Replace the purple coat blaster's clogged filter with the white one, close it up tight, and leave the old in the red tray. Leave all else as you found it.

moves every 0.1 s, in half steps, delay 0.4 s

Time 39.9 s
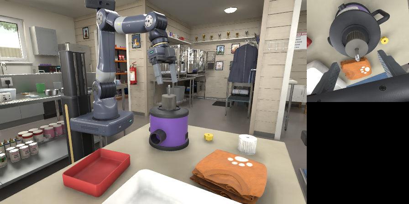C512 R521519407519596481569500572078e451444475

R501530498
R501516498
hold
hold
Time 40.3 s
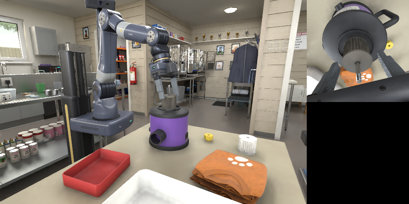C512 R522533407520596480569501572074e454445472

R497498501500500500493
hold
hold
R500498500500500500493
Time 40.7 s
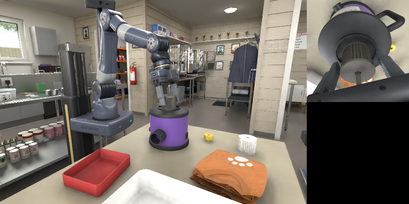C512 R522536406520596480569501572074e455446471

hold
R500498500501500498493
hold
R497500501500500500493
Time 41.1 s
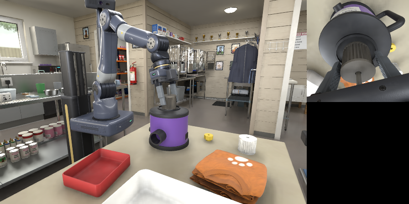C512 R522536407519596480569501572063e454446471

hold
hold
hold
hold
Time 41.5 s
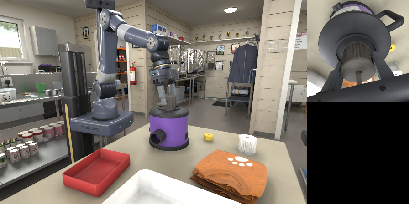C512 R522536406520596481569500572054e454446471

R500468500
R500436500
R500414500
R500406500
R499402502
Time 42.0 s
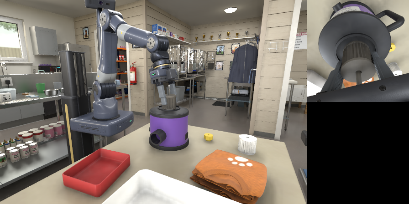C512 R522534406520596481569500572054e454446472

R495416497500502500500
R476450482500508500500
R452494461500514500500
R436530444500520500500
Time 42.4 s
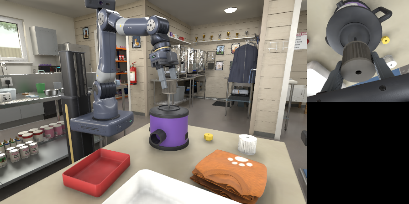C512 R522516406520596481569500572054e450444475

R425548435500522500500
R422554436500522500500
R421554437500524500500
R425554439499524502500
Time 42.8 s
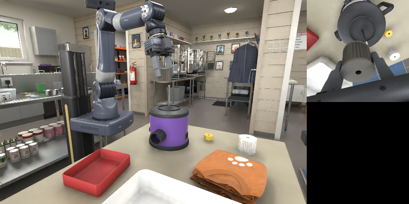C512 R513512399518596479576500565054e448444475

R425558439499522502500
R426562437499522502500
R429562441500520500500
R430562442498520499500
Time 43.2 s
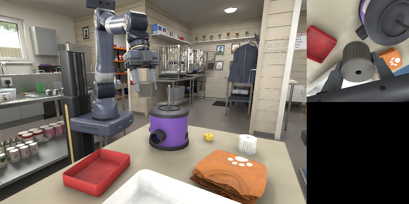C512 R496524385514596477586500551054e447445469

R428566443497520501500
R431568444499518502500
R438570450500516500500
R452564461500512500500
